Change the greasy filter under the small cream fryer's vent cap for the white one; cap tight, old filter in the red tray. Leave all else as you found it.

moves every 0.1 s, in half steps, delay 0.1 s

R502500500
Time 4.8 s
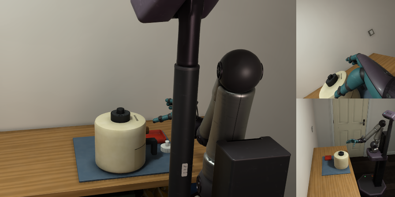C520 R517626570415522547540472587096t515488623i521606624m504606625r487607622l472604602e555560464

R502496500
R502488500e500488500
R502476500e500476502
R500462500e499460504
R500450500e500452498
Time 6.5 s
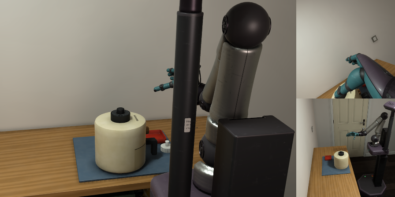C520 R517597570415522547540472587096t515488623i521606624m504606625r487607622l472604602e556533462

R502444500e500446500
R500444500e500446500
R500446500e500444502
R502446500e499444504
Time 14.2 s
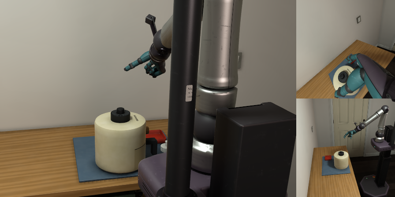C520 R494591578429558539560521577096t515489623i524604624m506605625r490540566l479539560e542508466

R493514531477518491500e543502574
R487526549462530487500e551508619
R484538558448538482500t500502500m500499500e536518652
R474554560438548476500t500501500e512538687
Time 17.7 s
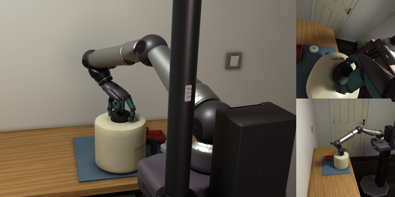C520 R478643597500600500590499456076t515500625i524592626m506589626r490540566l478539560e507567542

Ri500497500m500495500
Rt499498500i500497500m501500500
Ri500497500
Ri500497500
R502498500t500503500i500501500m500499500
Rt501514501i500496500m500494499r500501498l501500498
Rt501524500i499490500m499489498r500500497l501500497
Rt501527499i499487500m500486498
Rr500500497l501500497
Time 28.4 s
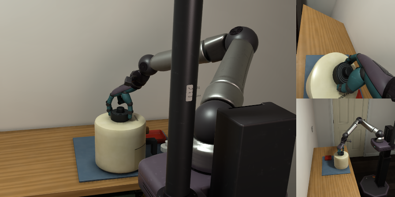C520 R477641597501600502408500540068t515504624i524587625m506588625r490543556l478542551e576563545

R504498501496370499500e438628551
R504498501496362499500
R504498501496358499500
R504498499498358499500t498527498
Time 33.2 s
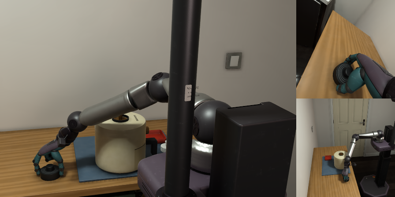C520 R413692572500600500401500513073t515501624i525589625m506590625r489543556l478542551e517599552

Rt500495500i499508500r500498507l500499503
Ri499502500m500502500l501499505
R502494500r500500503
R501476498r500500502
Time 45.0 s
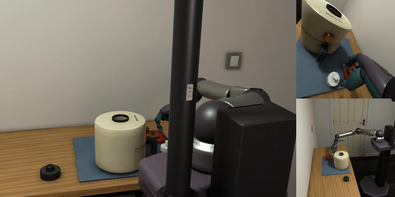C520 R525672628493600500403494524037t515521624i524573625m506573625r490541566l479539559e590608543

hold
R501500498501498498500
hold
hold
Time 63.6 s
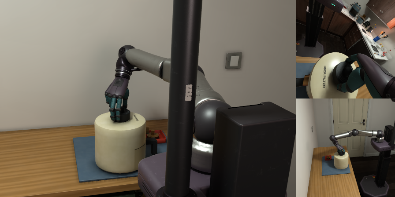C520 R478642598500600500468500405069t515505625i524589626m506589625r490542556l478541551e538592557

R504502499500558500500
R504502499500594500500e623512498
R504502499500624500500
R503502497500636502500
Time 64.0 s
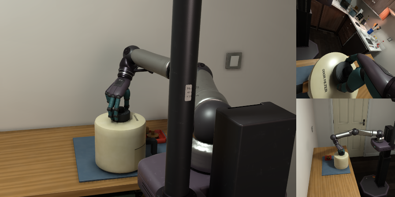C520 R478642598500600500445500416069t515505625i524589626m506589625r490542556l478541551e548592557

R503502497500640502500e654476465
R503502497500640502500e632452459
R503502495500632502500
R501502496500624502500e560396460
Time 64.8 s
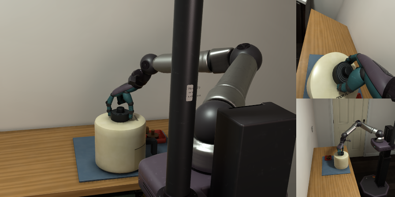C520 R478642598500600500410500545069t515505625i524589626m506589625r490542556l478541551e579569546

R501506496500594498500e316306425
R501504498502594500500t503525498m500485498e301344416
R503502497502602500500
R501500498502616500500
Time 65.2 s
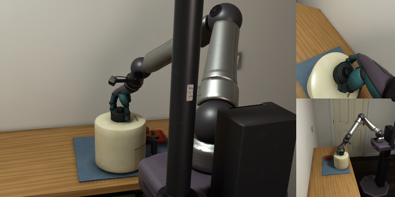C520 R478642597500600499446501584069t513505625i523589626m506589625r490542556l478541551e554538535

R502500500502628500500
R502500500502636500500
R502500500501640498500e398538513
R500500498501640498500
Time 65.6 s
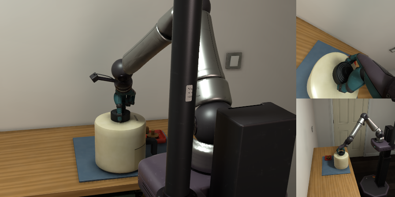C520 R478642597499600500511501599069t514505625i523589626m506589625r490542556l478541551e532533529

R500500498500640498500t503526498
R500500498500640498500e419584537
R500500498500640498500
R501502498500640498500
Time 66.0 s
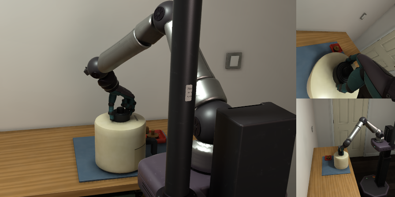C520 R478642597499600500579500562069t514505625i523589626m506588625r490542556l478541551e517542533

R501502498500640500500e447612544
R500500498500640500500
R501500498500616500500t502513500i499496500m500492499
R501498498498574500500t500499500i500499500m500499500
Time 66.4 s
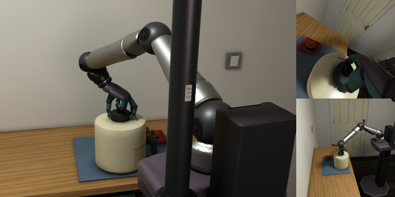C520 R478642597500600500599500487069t514505625i523589626m506589625r490542556l478541551e508559540

Rt500497500i500502500m500502500
Rt500495500i500503500m500503500
R501498498500502500500t500494500i500506500m500507500r500499502l500499501
Rt501495500i500506500r501497503l501497503
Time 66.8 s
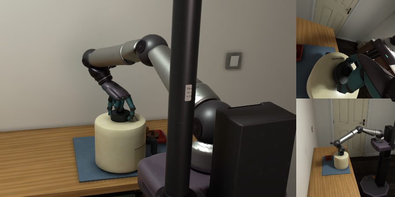C520 R478642598500600500590500456075t514502625i523591626m506591625r490542556l478541551e507567543

Ri500503500m500504500r500498506l501498505
Rr500499504l501499503
R502498500500494500500r500500503l500500502
R502498500500456500500m501500500r500500502l500500502
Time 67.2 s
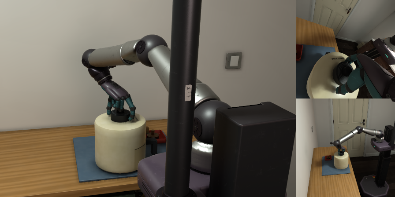C520 R477642598500600500590500456085t514497625i523596626m506597625r490540561l479539555e507567543

R502498500500414500500r500500502e515432476
R503496497500378500500r500500502
R505496497500364500500r500500502l501500502
R503496497500360500500r500500502e551398458
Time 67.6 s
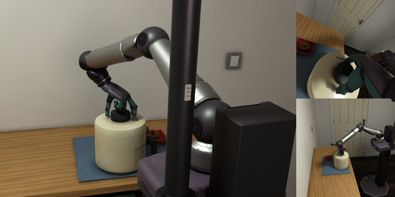C520 R477642598500600500600500492085t515497625i523596626m507597625r490540563l478539557e508558540

R503498497500360500500r500500502
R503498497500360500500l500500501e574418467
R501498496500360500500
R503500495500362500500
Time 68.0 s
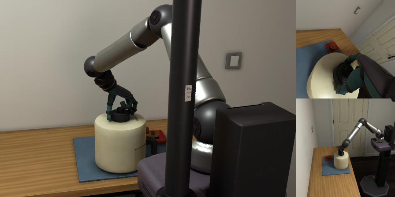C520 R477642598500600500575500566085t515497625i523596626m507597625r490540566l479539559e518541533

R501500496500362502500e593452483
R503500497500364502500
R503500497499366502500e612492511
R503500497500380502500e620518527
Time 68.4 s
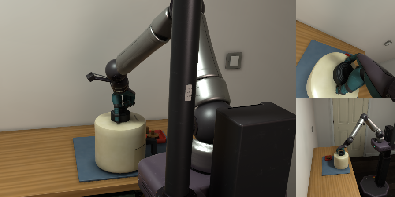C520 R477642597501600500506500600085t515497625i523596626m507597625r490540566l479539559e532532529

R504498499500396502500
R502498501500410502500
R503496503500414502500e652608565
R503496503499414502500
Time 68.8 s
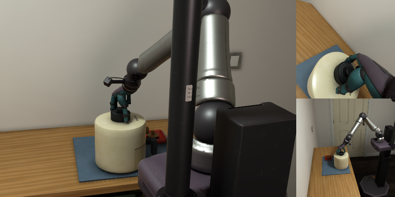C520 R477643597502600500444501583085t515497625i523596626m507597625r490540566l479539559e552537534

R505494503499412504500
R505494503499406504500
R504496501500396502500
R502498500500386502500e516660546
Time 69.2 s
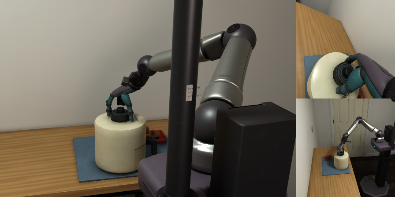C520 R477642597501600500412501547085t515497625i523596626m507597625r490540566l479539559e574560544

R501498498500374502500
R501500498499366502500e421612547
R501500498500362500500
R501500496500360500500
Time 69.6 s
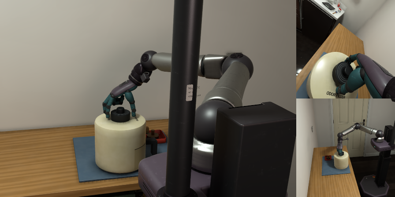C520 R478642598500600500402500481085t515497625i523596626m507597625r490540566l479539559e573584552

R499500496500358500500
R499498494500366500500t500504500i500497499m500495500e322516516
R499496496500400498500
R499496496500440498500t500504500i500497500m500495500
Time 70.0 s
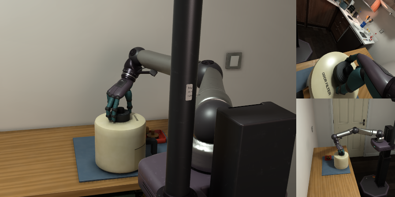C520 R478642598499600500445499417083t515498625i523595626m507596625r490540566l479539559e549590557

Rt500504500i500494500m500495500
R503496497501490498500t500504500m500495500
Rm500495500
Rt500504500i500498500m500498500
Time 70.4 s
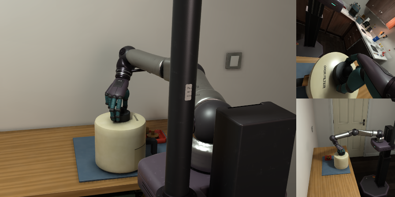C520 R477642597499600499468499405073t515502625i523590625m507590625r490540566l479539559e538590557

Rt501515500i500493500m500493499r500501498l500501498
Rt501525499i500488501m499489499r500500497l501500497
R501498498500526500500t501527498i499487500m499487498l501501497
R501498498500568500500t501527498i499485500m500485498r500500497l501501497
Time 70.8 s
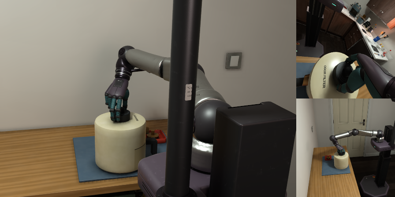C520 R477642597500600500469500405070t515504625i524589625m506589625r490541564l479539558e538590557

R504500499502606500500m500486498r500500497
R504498499502626500500l500500498e656490488
R504500499500632502500r500500497l500500498
R501500498500634502500
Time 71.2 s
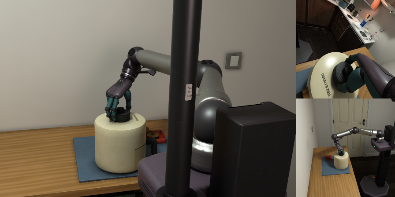C520 R478642598501600500429501430069t515504625i524588626m506588625r490540561l479540555e555589556

R501500498500632502500r500501497l500501498e616444461
R501500498502630501500
R501500498502624501500
R501500498502614501500t502528497r499501498l500501499
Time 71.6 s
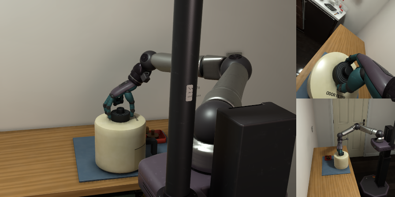C520 R478642598501600499400501497069t515504625i524588626m507588625r490541558l479541552e576581550

R501502496500604502500e451334453
R501504496500596500500e407332449
R501504496500592500500r500502499l500500499
R501502496500588500500e348360435
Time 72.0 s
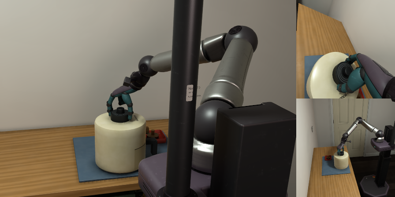C520 R478642598500600500417500556069t515504624i524588626m506588625r490542556l478542551e572555542

R501502498500590500500
R501502498500592500500e356428445
R500502498500596500500
R500502500501606498500
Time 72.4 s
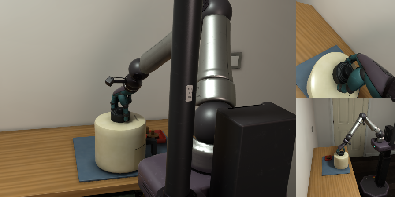C520 R478642597500600499455500589069t514505624i524588626m506588625r490543556l478542551e547534532

R500502500501618498500e400508494
R500502500501628498500
R500502498500634498500
R500504498500634498500e412558526
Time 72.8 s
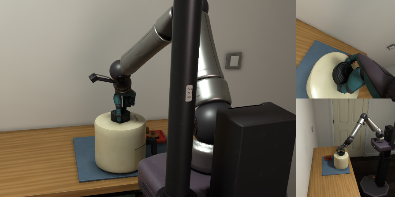C520 R478643598499600500516500599069t514504624i524587626m506587625r490543556l478542551e531533529

R501504498498634499500t504529498i499488499
R501504496498634499500
R501504496498630499500e431590538
R499504496498596499500
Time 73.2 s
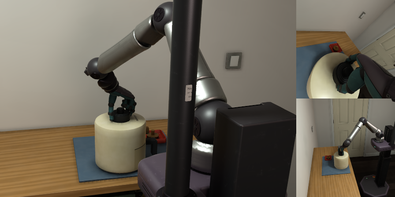C520 R478643598499600501580500560069t513503624i523586625m506587625r490543556l478542551e517543533

hold
R499502496498520500500
hold
hold
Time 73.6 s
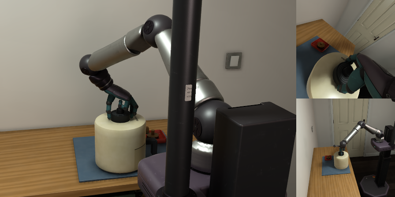C520 R478643598500600501597500523069t513503624i523587625m506587625r490543556l478542551e511551537

hold
R499504496498512500500t506529498i498488500
R499504496498524500500
R500504498498534500500
